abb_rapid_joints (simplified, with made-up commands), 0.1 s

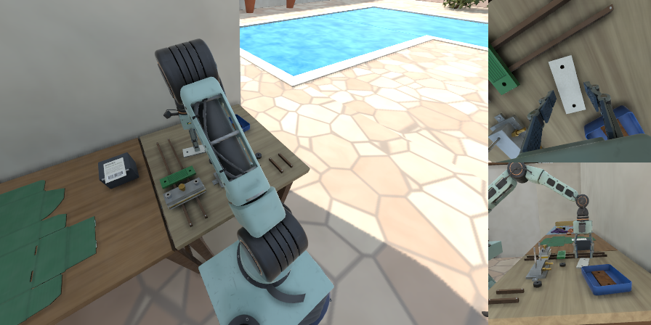R joints -2 46 -8 78 7 57 -83, 622 -21 55, 0 1 -100, 97 -23 0, 69. Torso joints 294. Camera -15 94 625, 54 -34 -77, -54 -84 0
MoveAbsJ [-2.5,45.6,-7.6,77.5,7.0,57.4,-83.1], v10, fine, tool0;
g_MoveTo 69.0;
Set_torso [293.6];

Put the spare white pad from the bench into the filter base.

MoveAbsJ [-2.3,45.9,-7.5,77.8,7.0,56.9,-83.3], v20, fine, tool0;
